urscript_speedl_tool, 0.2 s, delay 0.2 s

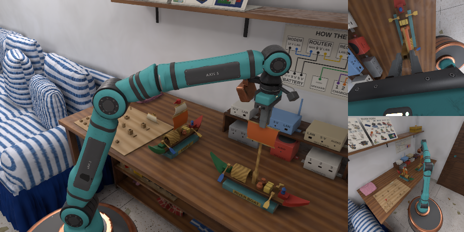R 314 493 847, 1 100 1, -65 1 -76, 19. Base. Camera 1609, 0 48 88, 100 1 0

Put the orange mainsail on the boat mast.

speedl(in_tool([-0.005, 0.001, 0.104, 0.00, 0.00, 0.00]), a=5)
rq_move(254)
set_base([0.000, 0.000, 0.00])
